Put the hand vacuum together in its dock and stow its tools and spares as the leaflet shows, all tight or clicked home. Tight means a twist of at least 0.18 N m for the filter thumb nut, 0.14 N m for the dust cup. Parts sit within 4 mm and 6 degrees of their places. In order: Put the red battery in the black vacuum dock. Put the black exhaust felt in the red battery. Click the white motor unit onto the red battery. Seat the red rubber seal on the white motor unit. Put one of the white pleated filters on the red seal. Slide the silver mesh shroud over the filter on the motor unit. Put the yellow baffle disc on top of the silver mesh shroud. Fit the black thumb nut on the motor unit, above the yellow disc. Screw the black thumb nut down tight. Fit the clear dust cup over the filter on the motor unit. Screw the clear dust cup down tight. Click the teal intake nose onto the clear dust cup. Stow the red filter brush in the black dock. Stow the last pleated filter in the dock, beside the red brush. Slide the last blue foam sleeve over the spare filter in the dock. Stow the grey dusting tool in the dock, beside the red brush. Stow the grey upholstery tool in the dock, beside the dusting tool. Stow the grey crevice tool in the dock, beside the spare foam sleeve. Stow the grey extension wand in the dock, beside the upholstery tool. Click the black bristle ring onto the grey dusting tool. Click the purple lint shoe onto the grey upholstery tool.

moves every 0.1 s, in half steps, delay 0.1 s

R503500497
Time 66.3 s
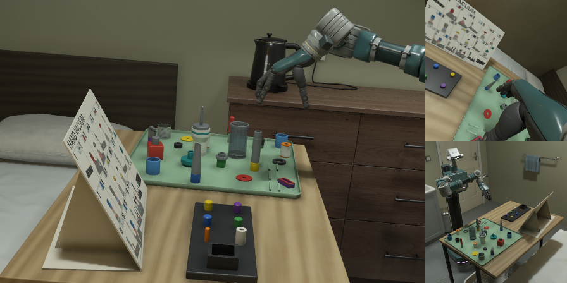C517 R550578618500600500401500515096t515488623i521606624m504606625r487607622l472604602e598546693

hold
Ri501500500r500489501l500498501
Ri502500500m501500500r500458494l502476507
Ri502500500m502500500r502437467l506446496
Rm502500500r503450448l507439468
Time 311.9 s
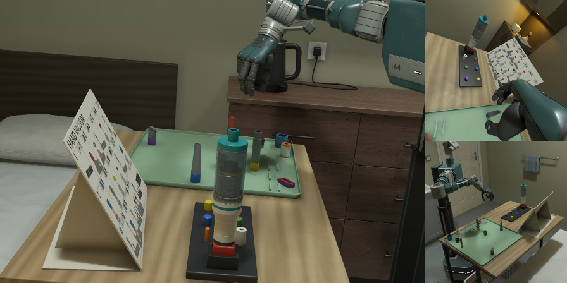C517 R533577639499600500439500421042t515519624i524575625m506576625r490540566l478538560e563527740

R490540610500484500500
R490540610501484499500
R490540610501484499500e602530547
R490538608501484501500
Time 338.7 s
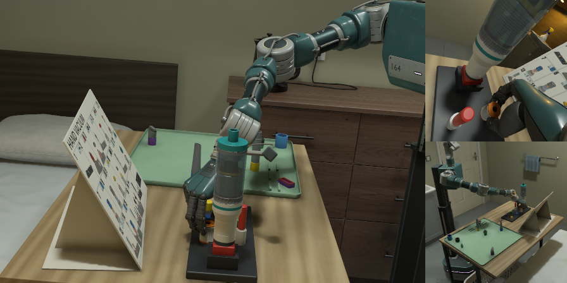C517 R506630540500600498433498425023t515526624i525565626m507562625r490543556l478541551e545554635

Rt500498500i500501500m500502500
Rt500498500i500502500m500503500
Rt500498500i500502500m500503500
Rt500495500i500507500m500508500r500499504l500500503
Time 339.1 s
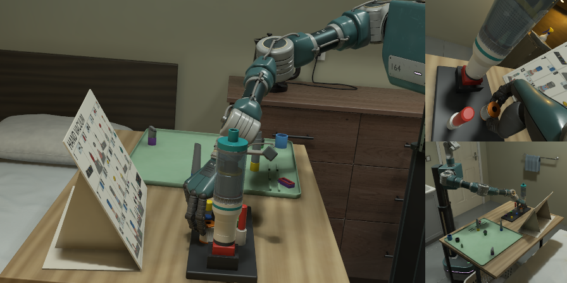C517 R506630540500600498433498425027t515524624i525567626m507564625r490543556l478541551e545554635

Rt500498500i499506500l500499503
Ri499504499m500506500r500498507l501498506
Ri499500499r500499504l500499504
R503484500r500500504l500500503
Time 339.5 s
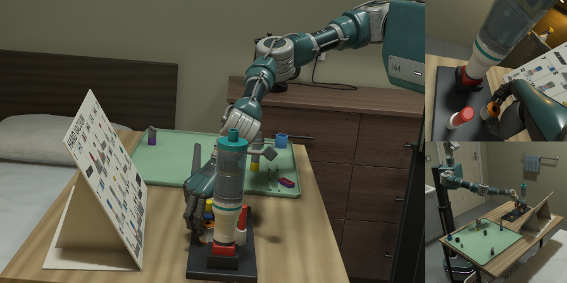C517 R506630540500600498433498425037t515521624i524573625m507572625r490541561l478540555e545554635

R504456501500496500500r500500502l500500502e487472504
R507426515500490500500r500500502
R513410538501480501500r500500502
R522416566500472500500r500500502l501500501
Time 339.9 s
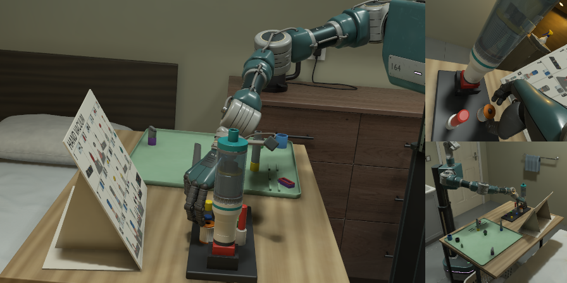C517 R507621542500600498437498423037t515521624i524572625m507573625r490541564l478539558e540546642

R528428589500468500500
R532446601501468499500l501500501e467460619
R535458607501468499500e477464615
R537468608501468499500
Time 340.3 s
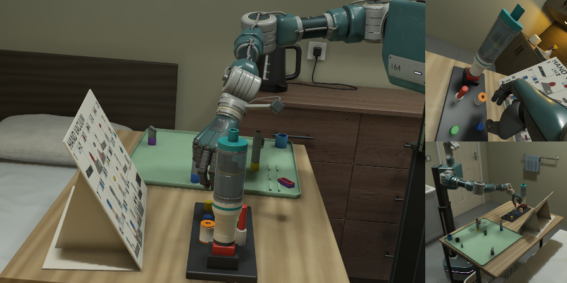C517 R512607559499600498454498411037t515521624i524572625m507573625r490541566l479539559e533538665

R538474613501468499500
R538478613501468499500
R538482613501466499500
R538486613501466499500
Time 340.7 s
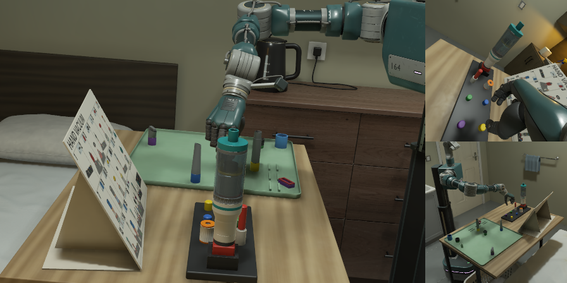C517 R518603579500600498472498404037t515521624i524572625m507573625r490541566l479539559e533535683

R538488613501468499500
R538490613501468499500e535490607
R538494616501468499500
R538496616503468500500
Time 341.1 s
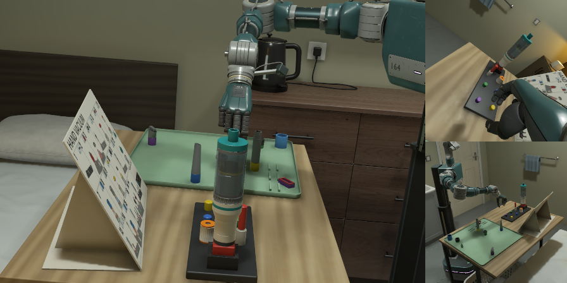C517 R525600601500600498494498400037t515521624i524572625m507573625r490541566l479539559e538533705

R538498616503468500500
R538500613501468499500
R538502613501468499500
R538504616501466499500
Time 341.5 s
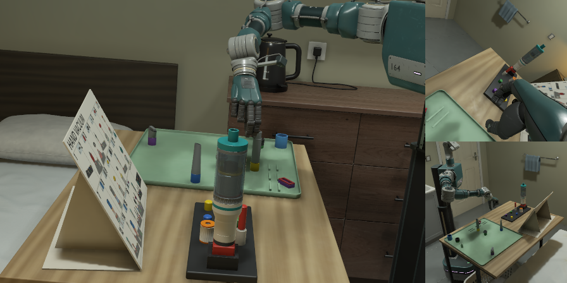C517 R533600627500600499518499402037t515521624i524572625m507573625r490541566l479539559e552534728

R538504616501466499500
R540508614501468499500
R540508614503468500500
R540510614503468500500
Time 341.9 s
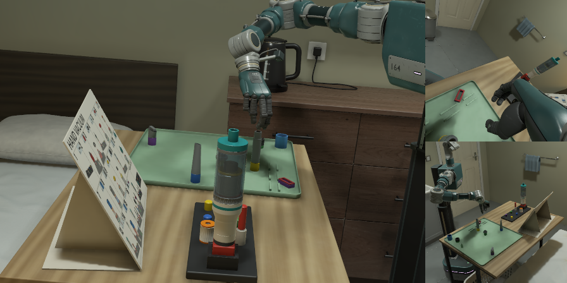C517 R540601649500600499539499408037t515521624i524572625m507573625r490541566l479539559e566533742

R540512614501468499500
R540514614501468499500
R540516614501468499500
R540518614503466500500
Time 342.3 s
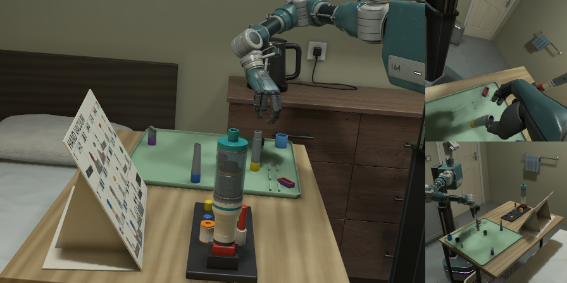C517 R547603672500600499558499419037t515521624i524572625m507573625r490541566l479539559e580530751

R540520614503466500500e564490529
R540522614503468500500e560492522
R540526611501468499500e557492519
R541530610501468499500
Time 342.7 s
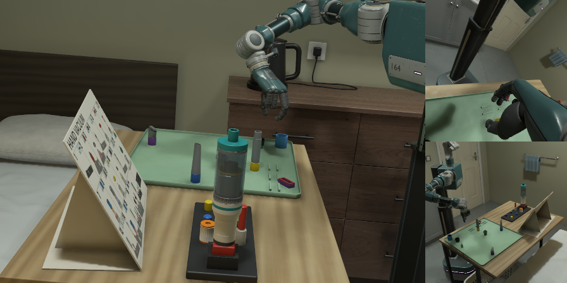C517 R554607694500600499574499433037t515521624i524572625m507573625r490541566l479539559e593528755

R541536610503468500500
R541542604503468500500
R541552596503468500500
R535554573501472499500
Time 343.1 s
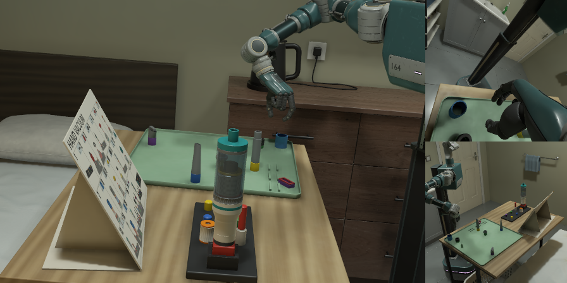C517 R561613713500600499586500448037t515521624i524572625m507573625r490541566l479539559e599526757

R525552546501478499500
R514540522501486501500
hold
hold
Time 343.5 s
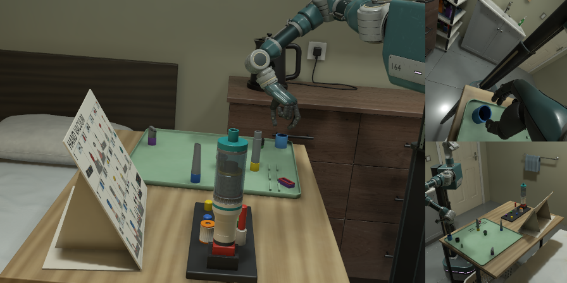C517 R566624724500600499593500463037t515521624i524572625m507573625r490541566l479539559e598525757

hold
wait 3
R500500497
hold
hold
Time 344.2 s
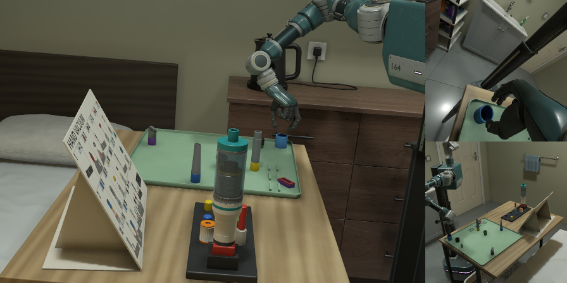C517 R566624724500600500593500463037t515521624i524572625m507573625r490541566l479539559e598525757

hold
R501510496
R503522494
R503528497
R501526499
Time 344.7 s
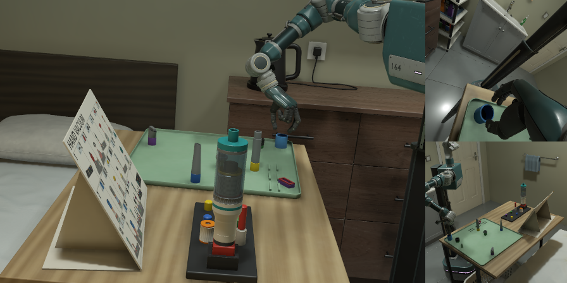C517 R566627723500600500593500463037t515521624i524572625m507573625r490541566l479539559e596526756

R501522499
R501520499
R503520497
R503522497
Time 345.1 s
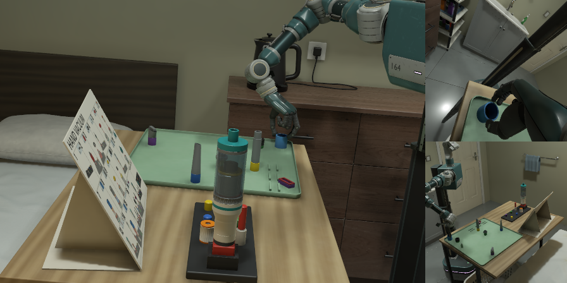C517 R566632723500600500593500463037t515520625i524572625m507573625r490541566l479539559e593527755

R501514499
hold
hold
hold
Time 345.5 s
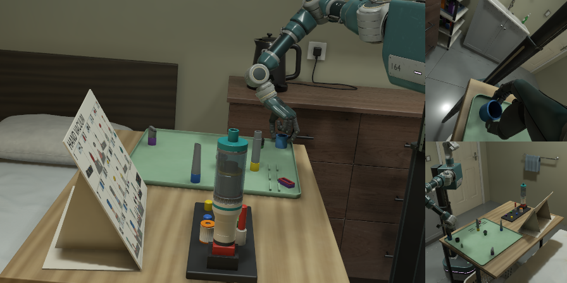C517 R566634723500600500593500463037t515520625i524573625m507573625r490541566l479539559e591527755

R501496499
R500490497i500500501e506508503
R500472494500506500500t500501500
R498450490500512500500
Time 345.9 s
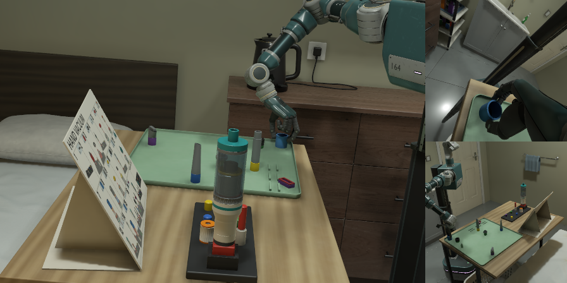C517 R566633723500600500593500463038t515520625i524573626m507573625r490541566l479539559e594528756

R495424476500520500500
R490408456500526500500i500499499
R481408434500530500500
R474416418500532500500
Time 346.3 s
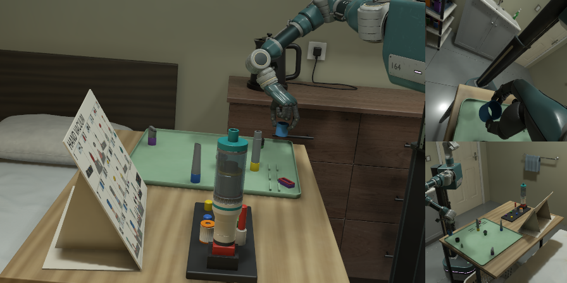C517 R565620719500600500588500452037t515521625i524573626m507573625r490541566l479539559e601526757

R468428404499532499500
R466438397499532499500
R466450392500530500500e462518493
R466456389500532500500
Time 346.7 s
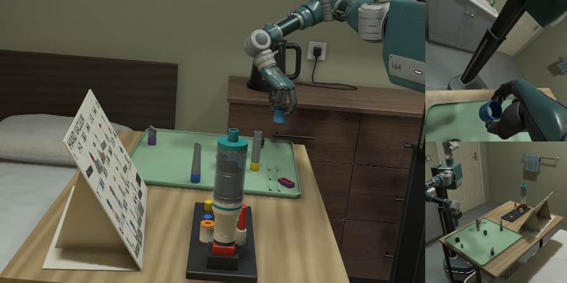C517 R558604699500600500573500432037t515521625i524573625m507573625r490541566l479539559e597527757

R465464387499532501500
R465468387497532500500
R465474384497530500500
R463476383499530501500
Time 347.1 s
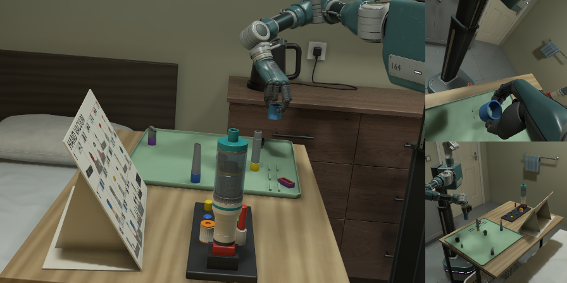C517 R551596677500600500557500418037t515521625i524573625m507573625r490541566l479539559e584529752

R465482382499532501500
R463484383499532501500t501501499
R463488383499532501500i499499500
R463492383499532501500
